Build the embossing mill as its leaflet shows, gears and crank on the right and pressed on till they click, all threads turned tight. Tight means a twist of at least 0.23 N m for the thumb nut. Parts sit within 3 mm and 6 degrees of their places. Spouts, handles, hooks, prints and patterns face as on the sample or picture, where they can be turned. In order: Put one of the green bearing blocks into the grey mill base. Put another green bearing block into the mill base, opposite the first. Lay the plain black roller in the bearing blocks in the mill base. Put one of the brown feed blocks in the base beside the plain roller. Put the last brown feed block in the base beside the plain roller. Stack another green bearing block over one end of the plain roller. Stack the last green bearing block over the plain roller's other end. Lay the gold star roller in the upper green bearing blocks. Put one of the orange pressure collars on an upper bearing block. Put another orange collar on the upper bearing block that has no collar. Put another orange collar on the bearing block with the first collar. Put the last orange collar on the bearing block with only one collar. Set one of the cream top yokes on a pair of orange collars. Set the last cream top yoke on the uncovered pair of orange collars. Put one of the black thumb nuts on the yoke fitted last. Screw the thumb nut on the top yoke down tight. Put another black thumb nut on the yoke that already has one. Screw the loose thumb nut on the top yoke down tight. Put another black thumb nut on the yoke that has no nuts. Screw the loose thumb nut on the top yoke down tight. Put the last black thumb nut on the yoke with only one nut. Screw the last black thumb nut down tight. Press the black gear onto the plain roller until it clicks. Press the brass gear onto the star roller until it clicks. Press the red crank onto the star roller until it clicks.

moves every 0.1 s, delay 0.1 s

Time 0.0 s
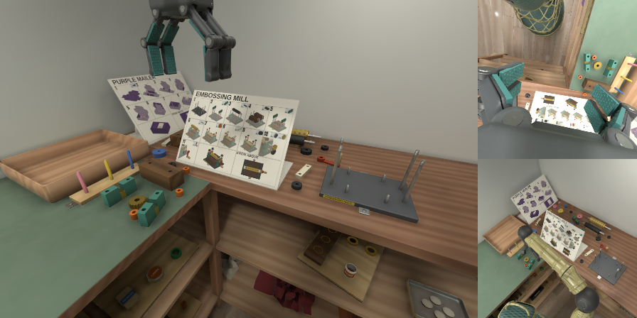C528 R481511342501600500416500554112e579480278

hold
B504500503
B514500510
B526500520
B539501530
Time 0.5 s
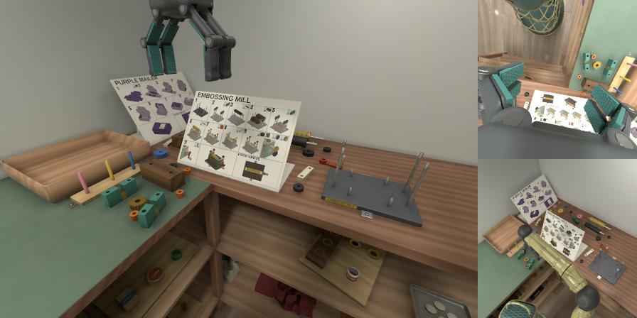C528 R481510342501600501416500554112e578480276

R500501502 B549502539
R499501502 B556502543
B561503545
B563503548
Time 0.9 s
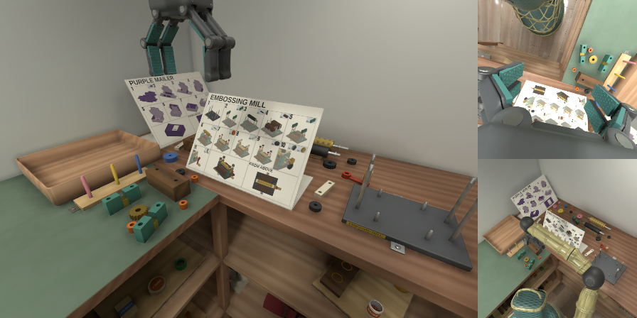C528 R481511342501600500416500554112e578480274

B560503545
B556502540
B548502534
B536501527
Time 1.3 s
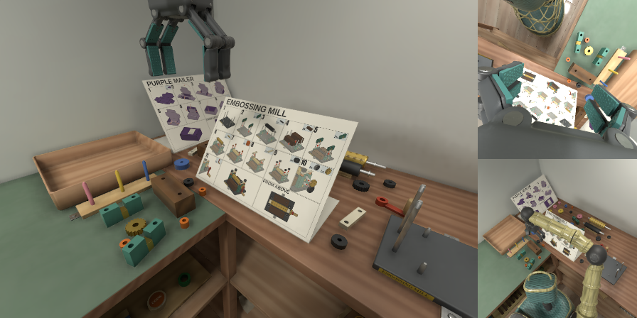C528 R481511342501600500416501554112e577480274

B523501517
R499498497
hold
R500499498
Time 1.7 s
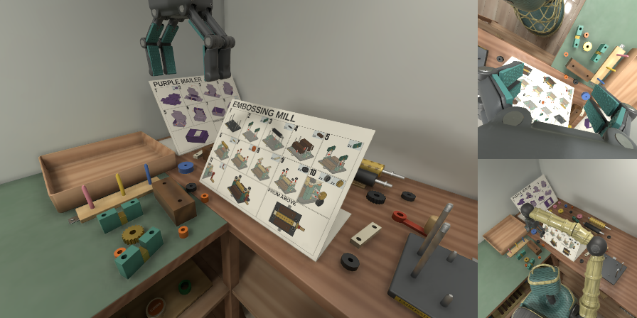C528 R481511342501600500416501554112e578480278

hold
hold
R503500502 B500500500
R508501505500500500460
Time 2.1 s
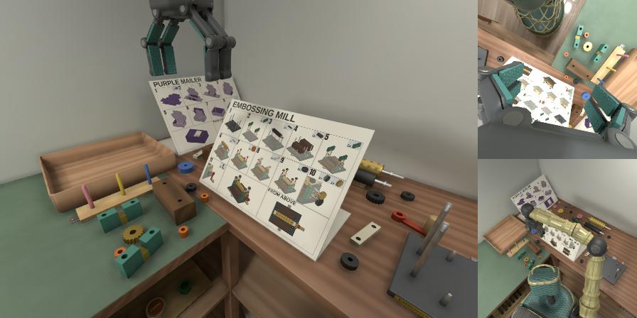C528 R481511342501600500416500554112e579480278

R517505512500500500460
R525508518500500500460
R533510523500500500460
R538511528500500500469
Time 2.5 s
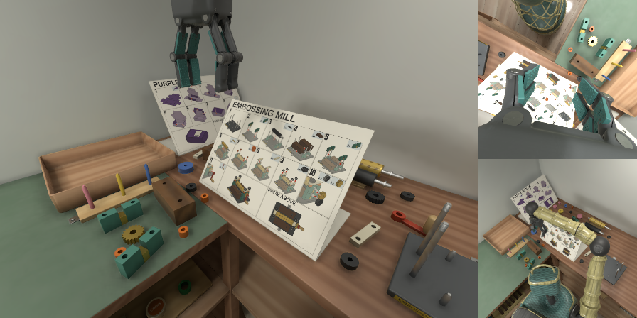C528 R489513348501600500416500554061e583483279

R540512530500502500500
R540513531499504500500e518512505
R541513531498507500500
R541512531498510500500
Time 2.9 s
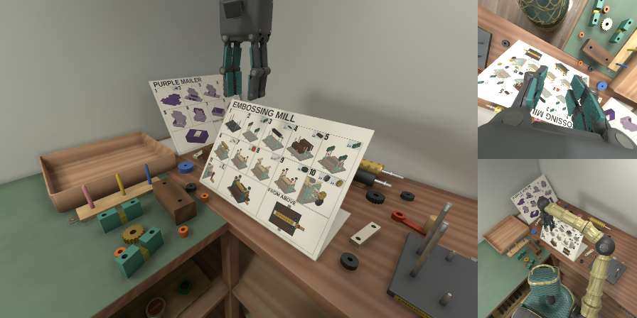C528 R509519363500600498419501559045e593490283

R540511531498513500500
R540510531498514500500
R540510531498515500500
R541510531498515500500
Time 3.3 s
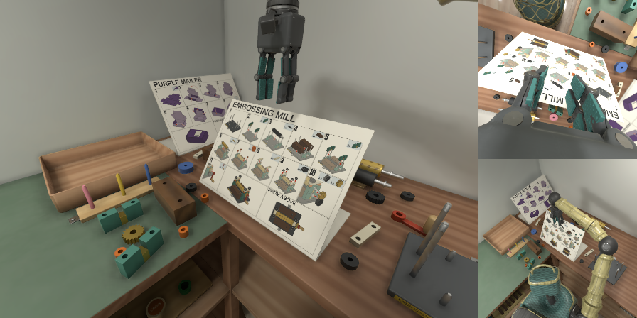C528 R524523374499600495431503572045e597494285

R542510531499515499500e504508506
R541512530500514499500
R540515528500515499500
R539520526500515498500
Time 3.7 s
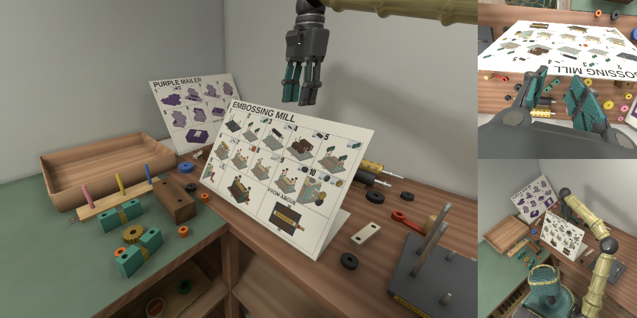C528 R542528388498600493449504586045e600499289

R535527523500515498500
R530533520501515498500
R525540516502515498500
R520545512502514498500
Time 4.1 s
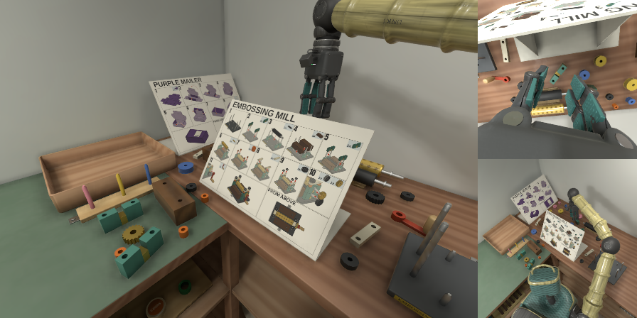C528 R558543398499600494472505596045e605506292

R514548508502514499500e516510498
R510550506503515499500
R506548503503513499500
R504545502503511499500
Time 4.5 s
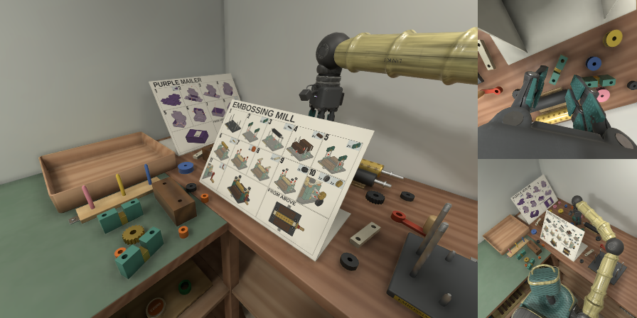C528 R563562400499600497491503600045e610510292

R502537501502507499500
R501529500501504500500
R499518500
R500510500500501500500
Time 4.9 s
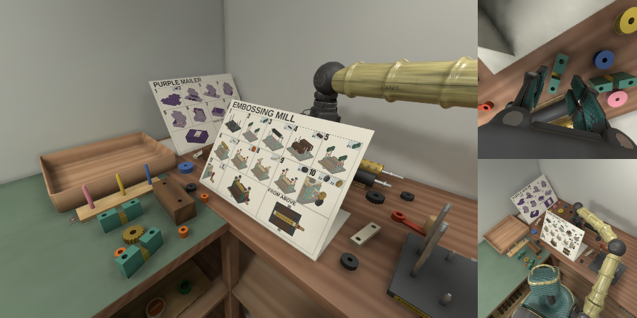C528 R564578401500600500500500600045e615515292

hold
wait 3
R499500500
hold
hold
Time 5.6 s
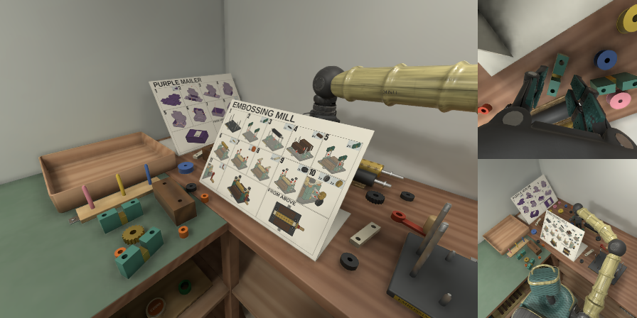C528 R564579401500600500501500600045e615515293

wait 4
R501505499
R502511499500499500500
R502517500
R501520500
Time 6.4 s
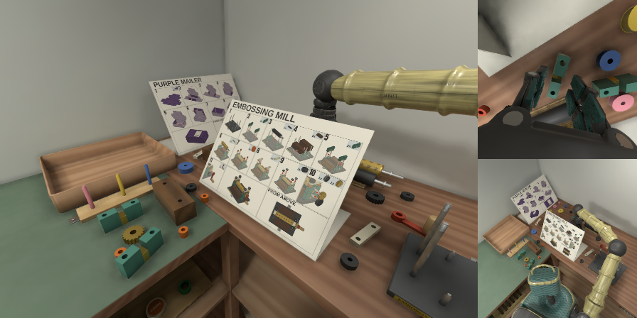C528 R564582401500600500500500600045e616516293

R500516500
R500510500
R500504499
hold
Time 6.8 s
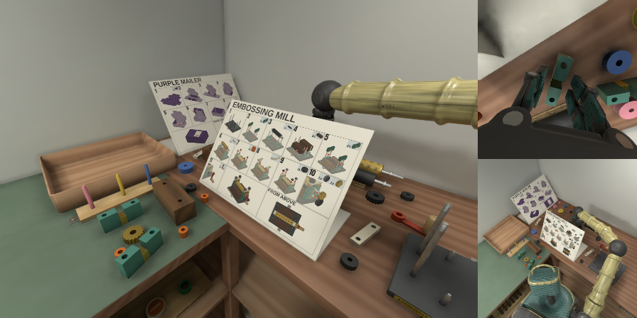C528 R564588401500600500500500600045e617519294

R500500500
R500500500500500500465
hold
hold
hold
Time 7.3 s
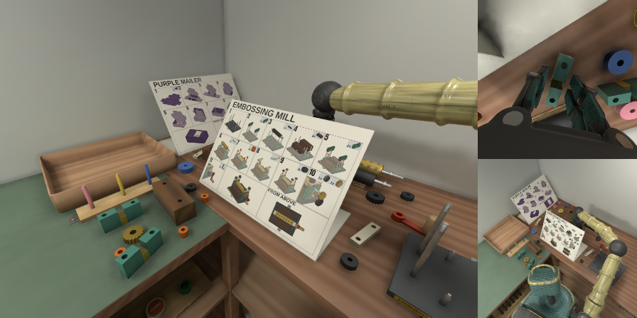C528 R565588401500600500500500600023e618519293

R499500500
hold
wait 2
R500498500
R500494500e499492499
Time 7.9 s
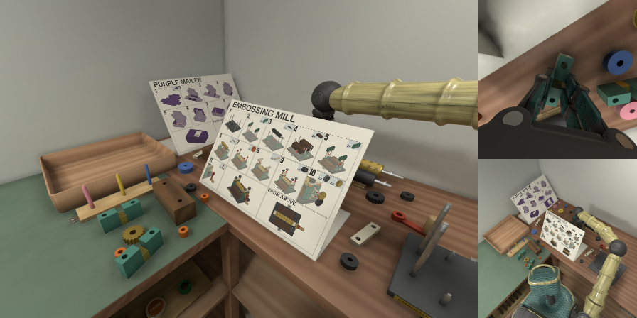C528 R564588401500600500500500600022e617519294

R500488500e499486499
R499482500e500481499
R500478500e500478499
R500473500e500476499
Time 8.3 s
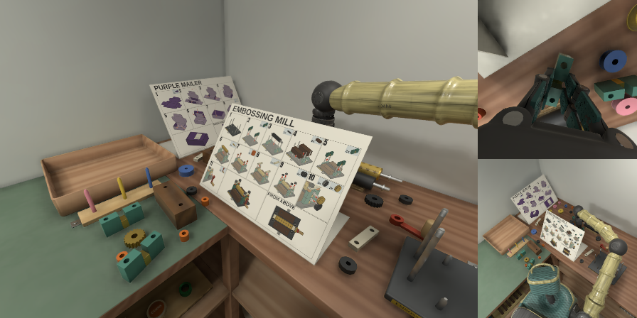C528 R564588401500600500500500600022e617517293

R500471500e499476499
R500475500e499477499
R500478500e500479499
R500479500e500479499
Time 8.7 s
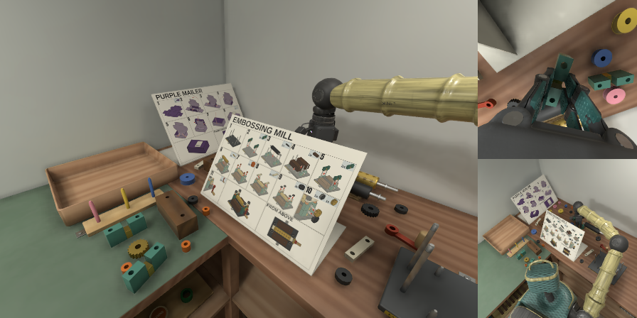C528 R565586401500600500500500600022e617518293

R500479500e501479500
R499479500e501479500
R499477500e500477499
R500477499e500477499
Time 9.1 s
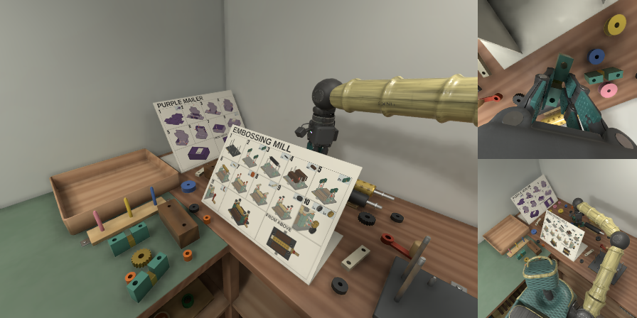C528 R565587401500600500500500600022e617518293

R500477499e501478499
R500477500e500478500
R500477500e500478500
R499479500e500479500
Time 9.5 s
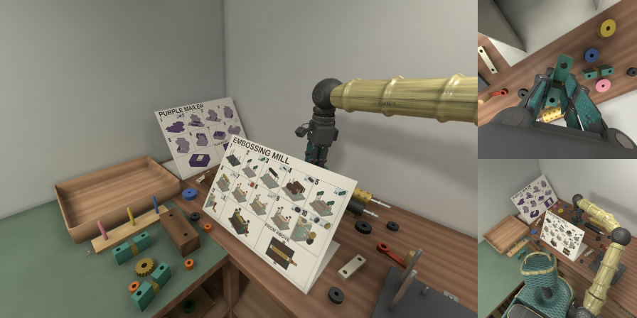C528 R565586401500600500500500600022e617518293

R499479500e500479500
R500479500e500479500
R500481500e501479500
R500485500e501482500
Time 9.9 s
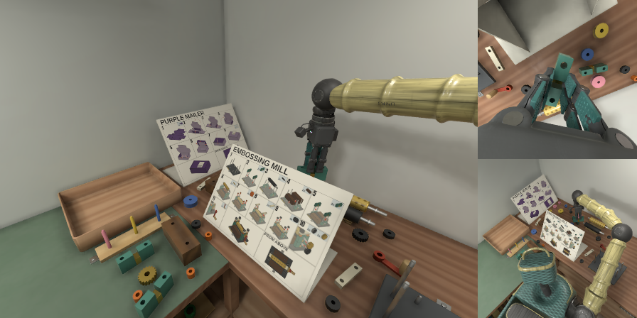C528 R564587401500600500500500600022e617518293

R500491500e501489500
hold
hold
hold
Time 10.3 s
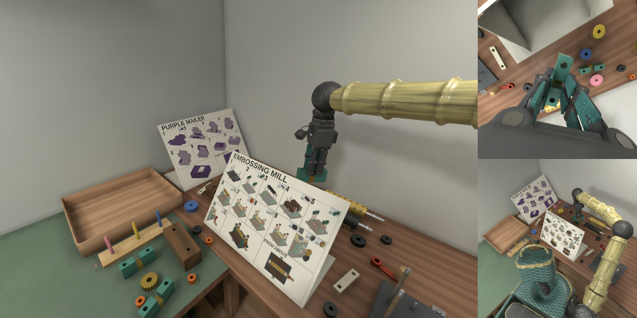C528 R565588401500600500500500600022e617519293

hold
hold
R501499496
R504500490
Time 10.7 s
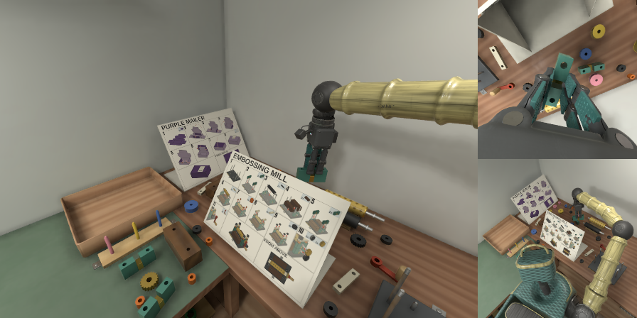C528 R565588401500600500500500600022e617518293

R510499480501498500500
R516499471500496500500
R521499462500494500500
R524500457500492500500
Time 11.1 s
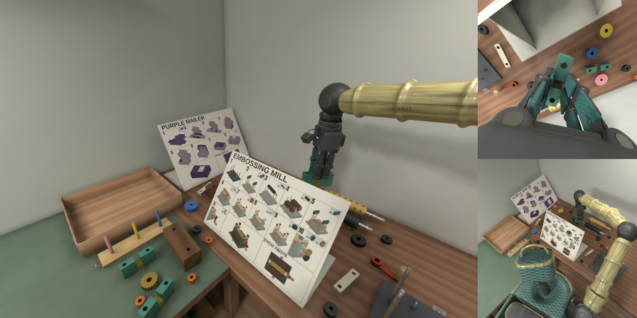C528 R569589393500600500497500600022e624517287

R525500453500491499500
R526500452499490499500
R526500452499490500500
R525500452499490500500
